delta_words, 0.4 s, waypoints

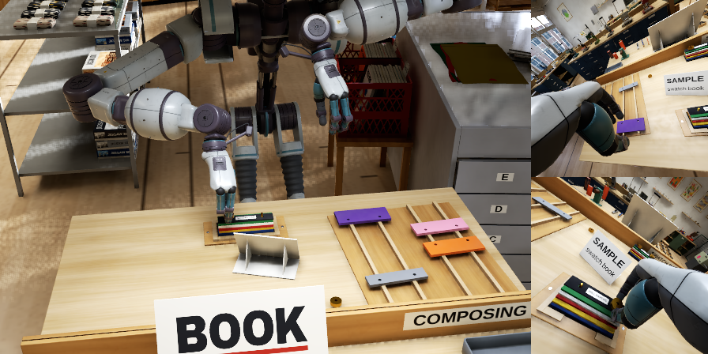R -119 945 1440, 0 100 0, 11 0 -99, 9, tips 22 37 154, 24 79 155, 9 55 87. L 163 753 1585, 0 100 0, -49 0 87, 38, tips 21 -29 153, 30 -87 155, 6 -87 155. Base. Camera 1022, -1 50 86, 100 2 0

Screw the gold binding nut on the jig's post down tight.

R right 2 up 1 open 2t485501500i513501500m500500500 L right 1 open 1t500500500i500500500 B500500500
